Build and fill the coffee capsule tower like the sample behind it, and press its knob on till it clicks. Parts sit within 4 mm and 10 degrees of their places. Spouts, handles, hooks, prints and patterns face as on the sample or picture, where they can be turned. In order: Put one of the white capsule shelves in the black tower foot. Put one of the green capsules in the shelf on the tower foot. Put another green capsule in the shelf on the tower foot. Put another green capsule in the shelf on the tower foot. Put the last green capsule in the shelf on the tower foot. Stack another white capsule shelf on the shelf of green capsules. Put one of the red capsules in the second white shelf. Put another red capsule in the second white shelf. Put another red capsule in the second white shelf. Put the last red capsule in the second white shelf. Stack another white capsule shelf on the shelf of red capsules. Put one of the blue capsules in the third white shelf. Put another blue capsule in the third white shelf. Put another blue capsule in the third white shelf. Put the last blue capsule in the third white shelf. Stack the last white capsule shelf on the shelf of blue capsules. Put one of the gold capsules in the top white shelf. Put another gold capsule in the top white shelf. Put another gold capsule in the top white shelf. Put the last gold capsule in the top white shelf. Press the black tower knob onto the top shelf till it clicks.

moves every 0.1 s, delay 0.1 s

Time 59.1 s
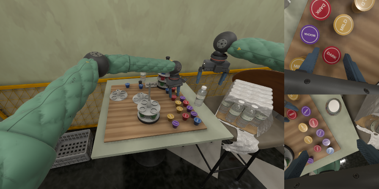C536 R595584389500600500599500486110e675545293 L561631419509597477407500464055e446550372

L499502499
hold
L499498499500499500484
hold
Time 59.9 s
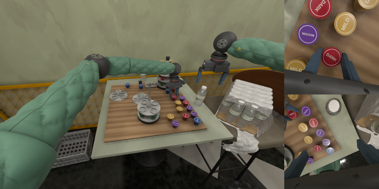C536 R595584389500600500599500486110e675545293 L561634419509597477407500463042e447551372

L496479496500498500496
L494474493500491500500
L492474489500484500500
L493478487500481499500e488490500
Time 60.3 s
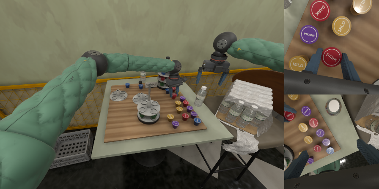C536 R595585389500600500599500486110e675545292 L560628418510597478409500458041e444547372

L495484484500481499500e488490499
L496489483500481500500e491493499
L497491482499480500500e492493499
L497492481499481500500
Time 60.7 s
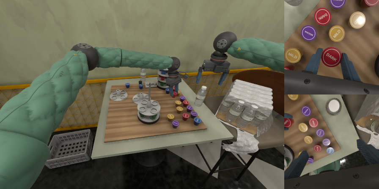C536 R595584389500600500599500486110e675545293 L558621412516597482424500435041e436539372

L497492481500481500500
L498493480500480500500
L498493481500480500500
L498494481500481500500e498490498
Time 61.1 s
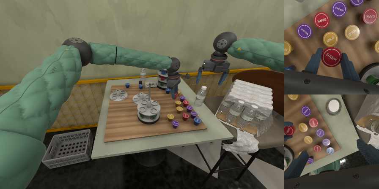C536 R595585389500600500599500486110e675545293 L557619405520597487444500417041e430534370

L498494481500481500500e499486497
L498493480500480500500e499486497
L497494480500481500500e500490498
L497495481500481500500e500488497
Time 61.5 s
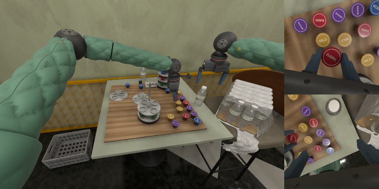C536 R595584389500600500599500486110e675545293 L557617397523597493470500405041e427526369

L497495481500481500500e501485496
L497494481500481500500e503485496
L495494481499481500500e503486496
L494495481499481500500
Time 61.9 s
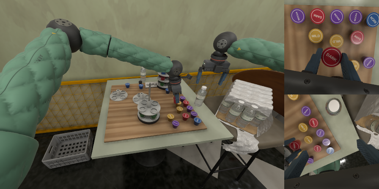C536 R595584389500600500599500486110e675545293 L556615390524597499496500400041e426517366

L493495482500481500500
L492494482500481500500
L491493482500480500500e505482494
L490494483500480500500e506481493
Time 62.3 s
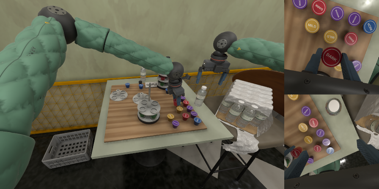C536 R595584389500600500599500486110e675545293 L554614382523597506524500403041e426509363

L490494483500481500500e506482493
L488495484500481500500
L487494485500481500500
L486494486500481500500
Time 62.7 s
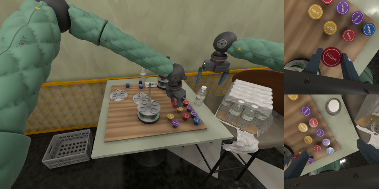C536 R595584389500600500599500486110e675545293 L550612376521597512550500413041e427498359

L485494487500481500500e504486493
L484494487500480500500
L484494488500481500500
L483494490500481500500
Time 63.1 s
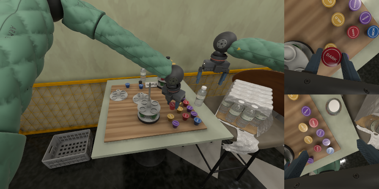C536 R595584389500600500599500486110e675545293 L544610371517597517572500430041e427490355

L481495491499481500500e502490494
L481495492500481500500e502489494
L482495491500481501500e502491495
L481495491500480501500e501493495
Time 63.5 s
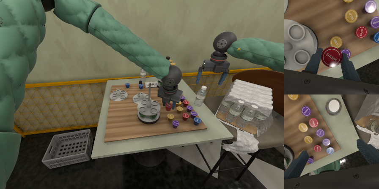C536 R595584389500600500599500486110e675545293 L537608367512597521588500452041e426484351

L481495492500480500500e500493495
L480495493500480500500e499493495
L480495494500481500500e499494496
L480497496500481500500e498496497
